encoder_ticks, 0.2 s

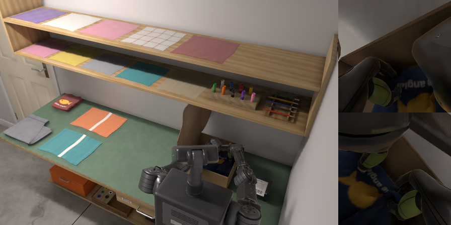R joints 70 -9 -63 20 46 -42 12, 705 16 32, 6 -1 -100, 94 34 5, 20, tips 16 34 122, 21 67 124, 4 70 124, -12 69 122, -28 70 109. L joints 58 -1 -35 40 -1 -64 53, 707 122 26, 6 -2 -100, -91 -40 -4, 15, tips 16 -37 121, 21 -65 124, 4 -69 124, -13 -68 122, -28 -70 109. Torso joints 441. Base. Camera -699 -260 1384, 72 38 -58, 46 -89 0
2843,1941,1331,2277,2568,1573,2184,20,16,34,122,21,67,124,4,70,124,-12,69,122,-28,70,109,2703,2035,1652,2505,2039,1317,2654,15,16,-37,121,21,-65,124,4,-69,124,-13,-68,122,-28,-70,109,441,0,0,2048

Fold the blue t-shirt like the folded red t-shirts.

2855,1954,1239,2292,2639,1582,2213,21,15,32,123,21,66,124,4,69,125,-12,65,122,-28,67,109,2700,2036,1652,2511,2039,1314,2655,0,16,-41,120,21,-61,123,4,-65,124,-13,-65,122,-28,-67,109,441,0,0,2048
